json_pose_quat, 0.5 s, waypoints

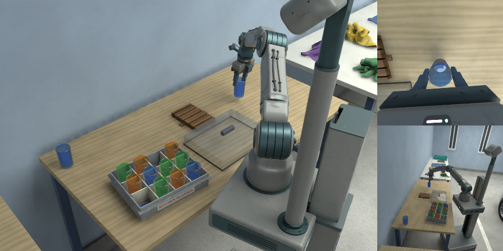R 431 -589 106, 13 -4 -99, -27 -96 0, 54. Base. Camera -216 977 1076, 41 -69 -59, -86 -51 -1
{"arm": {"position": [0.431, -0.589, 0.106], "rotation": [0.010, 0.988, -0.137, 0.068], "gripper": 0.054}, "base": [0.000, 0.000, 0.000]}

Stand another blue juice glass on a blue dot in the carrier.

{"arm": {"position": [0.437, -0.521, 0.199], "rotation": [0.010, 0.990, -0.120, 0.070], "gripper": 0.048}}
